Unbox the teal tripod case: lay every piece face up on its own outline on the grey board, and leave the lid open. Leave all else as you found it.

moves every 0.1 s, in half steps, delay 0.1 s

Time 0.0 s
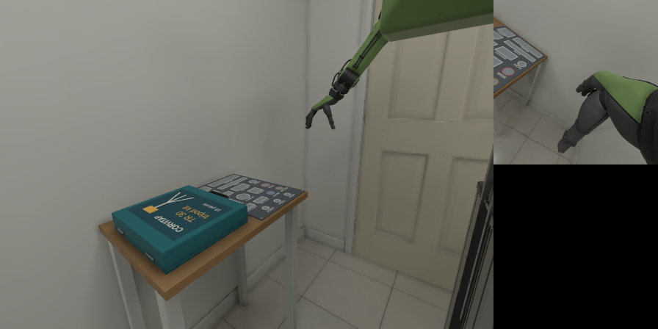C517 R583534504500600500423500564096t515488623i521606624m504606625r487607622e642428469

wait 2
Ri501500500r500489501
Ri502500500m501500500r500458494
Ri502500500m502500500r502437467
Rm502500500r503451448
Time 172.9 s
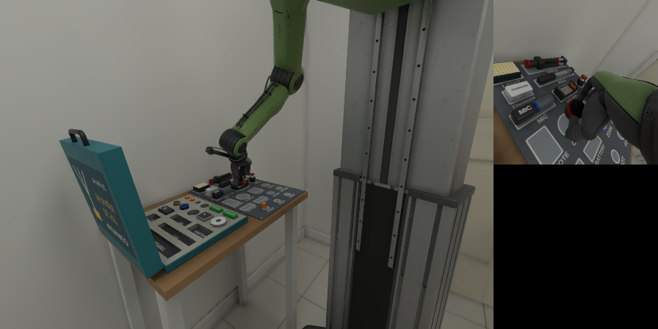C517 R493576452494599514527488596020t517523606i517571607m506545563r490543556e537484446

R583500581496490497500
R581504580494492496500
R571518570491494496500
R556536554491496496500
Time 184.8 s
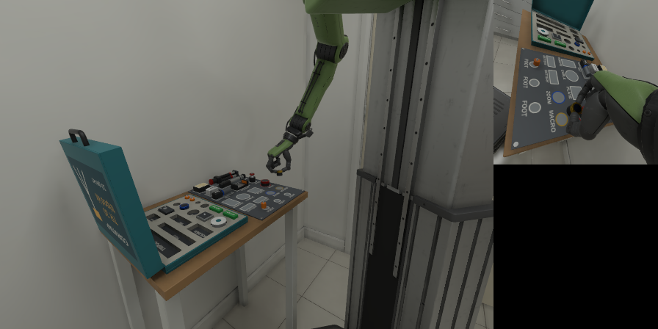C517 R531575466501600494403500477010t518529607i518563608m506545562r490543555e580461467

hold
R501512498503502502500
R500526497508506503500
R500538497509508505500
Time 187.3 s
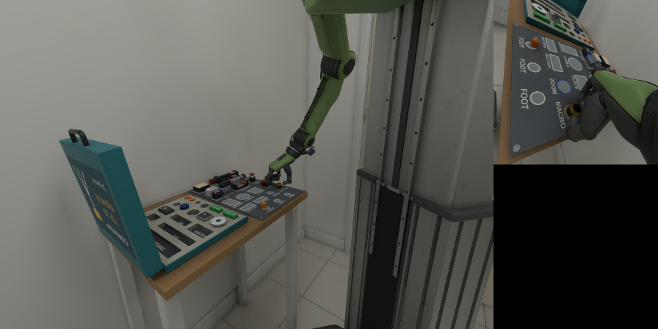C517 R530589466496600504401497485019t517523606i517571607m506544574r490540566e581476455

R498482499496498499500
R496464492494496498500
R483468464491498498500
R469482432493502499500t500503500i500497500
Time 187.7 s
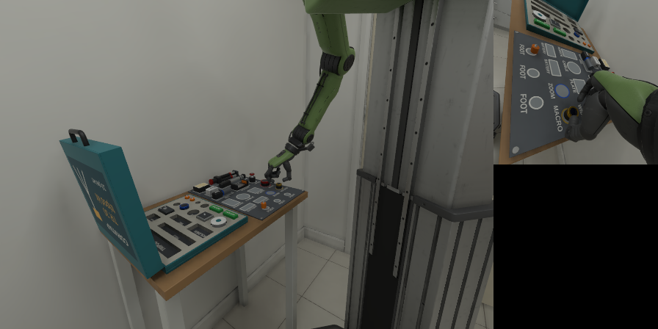C517 R530584464497600501401498483019t517523606i517571607m506544574r490540566e582472458

R459492409496506499500
R455494401497510500500
R455498399497512500500t500502499i500498499r500500499
R455498401497512500500t500501500i500499500r500501500
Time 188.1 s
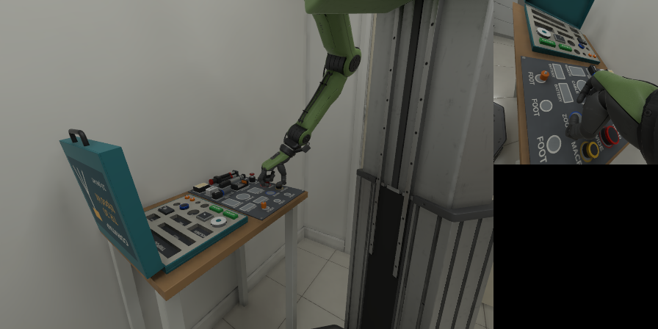C517 R521583445497600498401497489015t517526606i517568607m506544574r490540566e585474454

R458500408497510500500t500501500i500497500
R461502416497510500500t500499501i500500501r500500501
R473512438498508499500
R482518461498506499500
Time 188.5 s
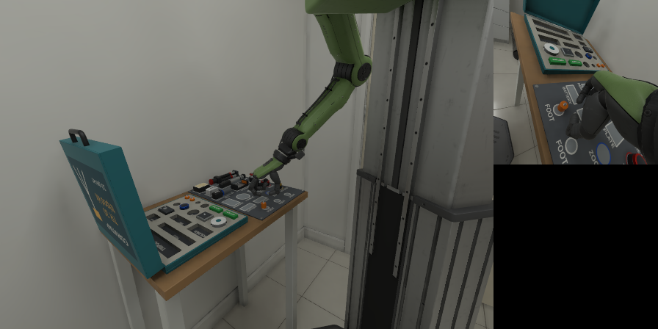C517 R512584427497600496400497497013t517527606i517566608m506544574r490540566e588483441

R494514482i500501500
hold
R503500500
hold
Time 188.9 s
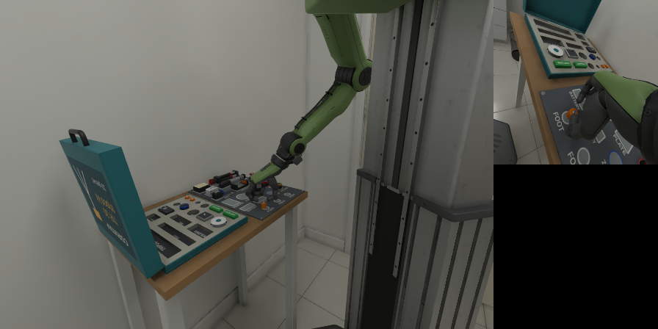C517 R511586423498600496400498499015t517526607i517568608m506544574r490540566e587487435

hold
hold
R500512500
R502524501502500501500
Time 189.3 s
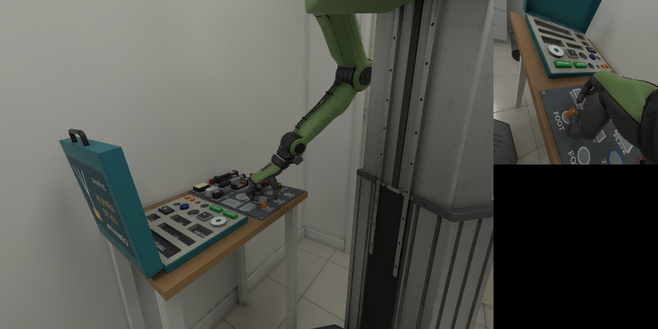C517 R511586423498600496400498499015t517526607i517568608m506544574r490540566e587487435

R502524501
R500518500
R498512499
R500508500
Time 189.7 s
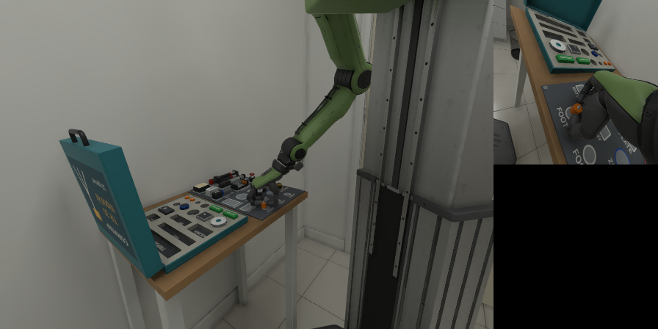C517 R511591423497600497400497499015t517526607i517568608m506544574r490540566e586489433

hold
hold
Rt500504500i500496500
Rt500505500i500495500
Ri501495500
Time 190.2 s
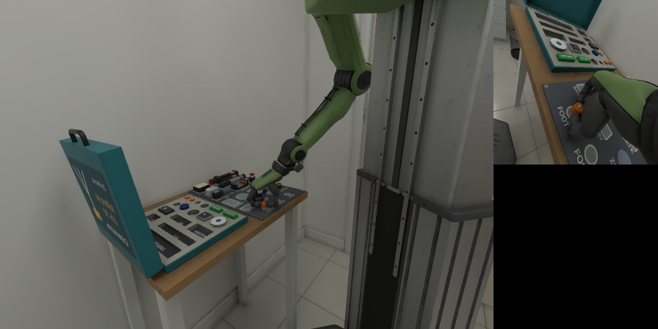C517 R511591423497600497400497499012t517528607i517566608m506544574r490540566e585490432

Ri501495500
Rt501502500i501495500
Rt501500500i500499500
Rt500501498i500497498m500500499r500500499
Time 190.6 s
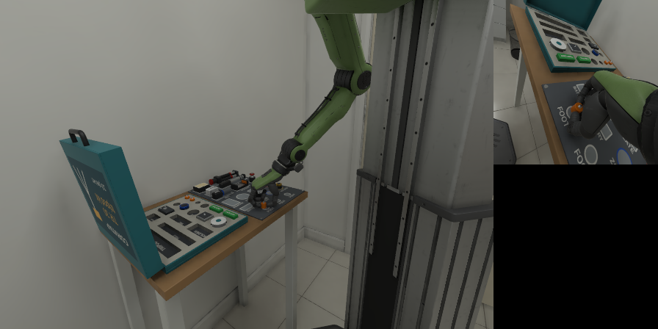C517 R511591424497600497400497499006t517531607i518561609m506544574r490540566e585490432

Rt500505497i501494496m500500497r500500497
Rt500508496i501492495
Rm500500497r500500497
Rt501509496i502490496m500500497r500500497
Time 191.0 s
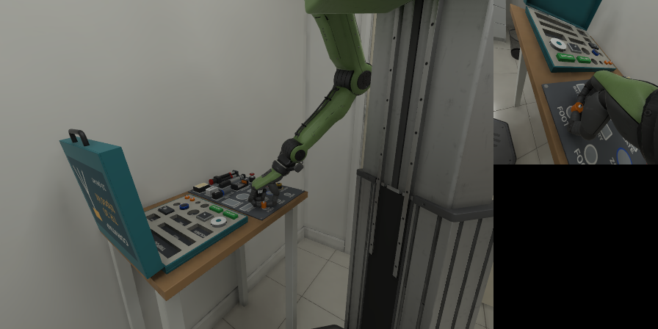C517 R511591424497600497400497499005t518532606i518560607m506544571r490540564e585490432

Rm500500497r500500497
Rm500500497r500500497
Rm500500497r500500497
R498496499
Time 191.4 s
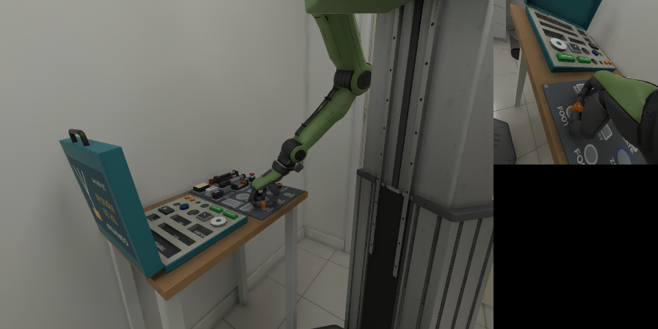C517 R511591424497600497400497499005t518532606i519560608m506544567r490540560e585490432

R501490498m500500497r500501498
R506476499498500499500
R510466497496500499500
R508486496497502500500m500501498r500501499
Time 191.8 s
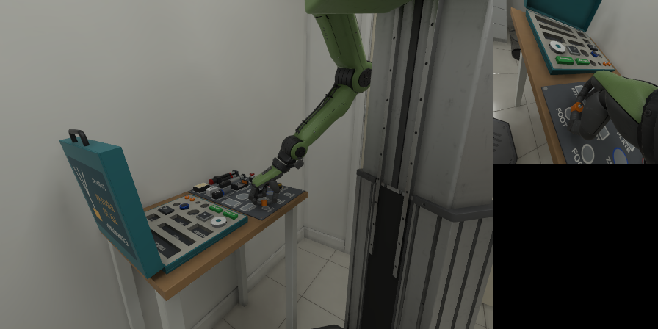C517 R512588423498600496400498499005t518532606i519560608m506544564r490541558e586488434

R507514498498502499500
R501524498
R498518499t500508496r499501499
R498512499500500500500
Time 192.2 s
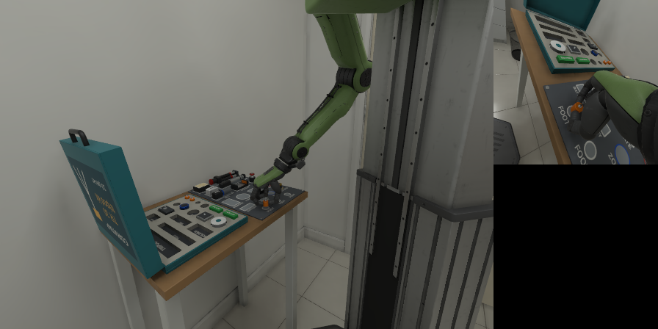C517 R513590423498600495400498500005t518532606i519560608m506545563r490542557e587488433

R500508500t500506497i501492496r500501499
R500504500t500502499i500497499r501500500
Rt500499500i500501500r501499501
Rt500497500i500502500
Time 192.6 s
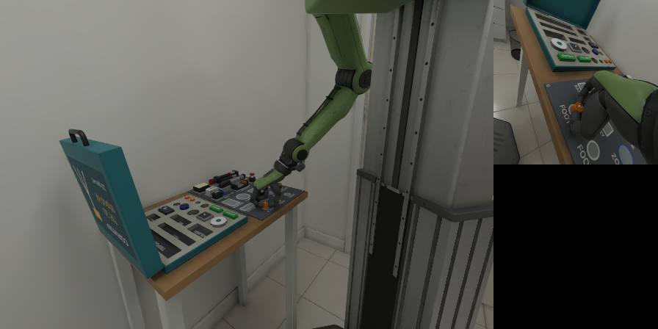C517 R513591423498600495400498500005t517532607i518560609m506545563r490543556e586489432

Rt500496501i500503500
Rt500496500i500504500
Rt500496499i499506499m500499505r500499504
Rt500498499i499504499m500499506r500499505
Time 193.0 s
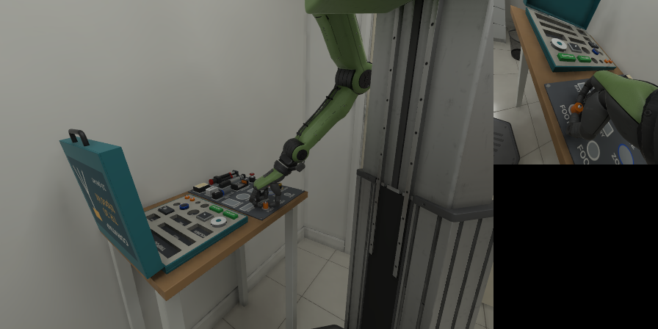C517 R513591423498600495400498500012t517527607i518565609m506545563r490542557e586489432

Rm500500506r500498506
Rm500500506r500499505
Rm500500505
Rm500499504r500500502
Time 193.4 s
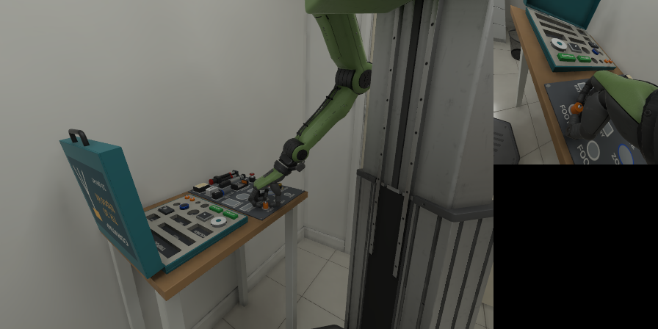C517 R513591423498600495400498500015t517526606i517568608m506544571r491540564e586489432

Rm500500502
hold
hold
R500480500
R501460506499498502500
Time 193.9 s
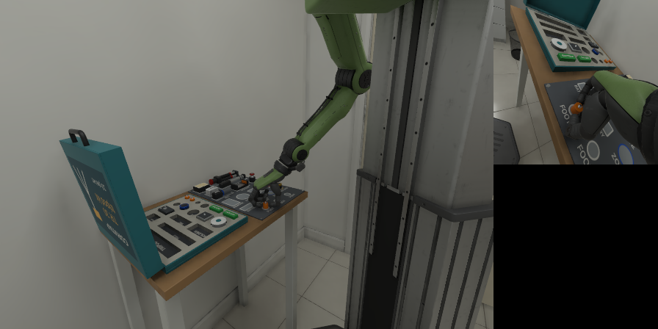C517 R513591423498600495400498500015t517526606i517568608m506544574r491540565e586489432

R507456533499496502500
R513466564t499496500i499504500
R516480589500498500500t499492501i499508500
R517492602501496498500
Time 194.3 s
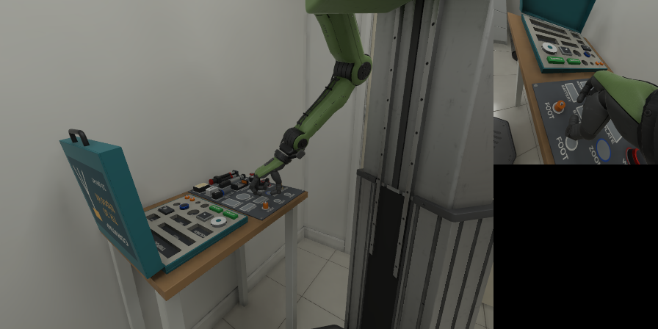C517 R515583432498600494400497498018t517524606i517570608m506544574r491540565e588482442

R517498608
R518500606502498497500t500499500i500501500
R517500605
R518500606504500498500
